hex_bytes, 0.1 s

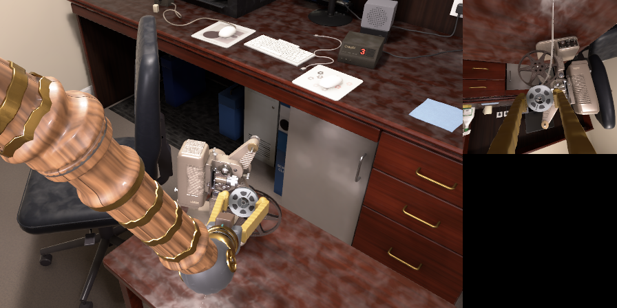R 24 759 746, 21 42 88, -97 0 24, 72. Camera 1015, 0 63 78, 100 0 0

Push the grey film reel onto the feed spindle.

7F97FE8018027F48018D2
